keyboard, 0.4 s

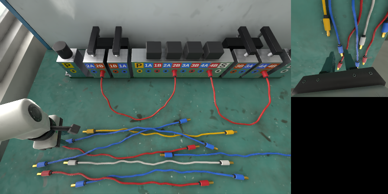R -314 492 35, -11 99 -12, 21 -10 -97, 30. Base. Head 0 67. Camera 543, 0 92 39, 100 0 0

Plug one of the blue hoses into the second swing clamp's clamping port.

> d2 f33 s5 x6
